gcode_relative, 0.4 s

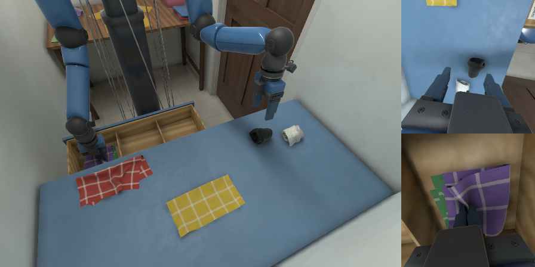R 268 -288 654, 0 0 -100, 0 -100 0, 7. L 522 322 958, 16 -2 -99, -98 8 -16, 70. Base. Camera 865 -81 1444, -55 27 -79, 41 91 2

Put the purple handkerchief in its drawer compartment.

T1 G91 G1 X0.0 Y-2.6 Z-0.2 A0.0 B0.0 C0.0 S2.4
